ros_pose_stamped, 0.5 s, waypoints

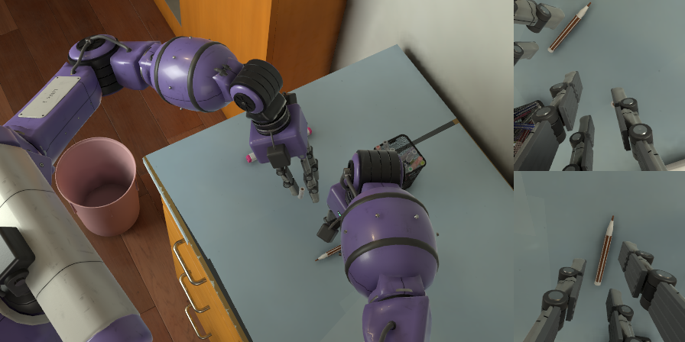R 638 -57 862, 0 0 -100, 1 100 0, 30. L 621 73 863, 22 -42 -88, -82 41 -40, 28. Camera 238 -331 1949, 26 38 -89, 87 -49 5
right_pose: {position: {x: 0.6380, y: -0.0567, z: 0.8619}, orientation: {x: 0.005, y: 1.000, z: -0.001, w: 0.002}}
right_gripper: {position: 0.0302}
left_pose: {position: {x: 0.6206, y: 0.0730, z: 0.8635}, orientation: {x: 0.486, y: -0.839, z: 0.244, w: 0.012}}
left_gripper: {position: 0.0277}

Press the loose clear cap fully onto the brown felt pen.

right_pose: {position: {x: 0.6553, y: -0.0485, z: 0.8001}, orientation: {x: 0.000, y: 1.000, z: 0.002, w: -0.003}}
right_gripper: {position: 0.0272}
left_pose: {position: {x: 0.6207, y: 0.0732, z: 0.8636}, orientation: {x: 0.486, y: -0.839, z: 0.244, w: 0.012}}
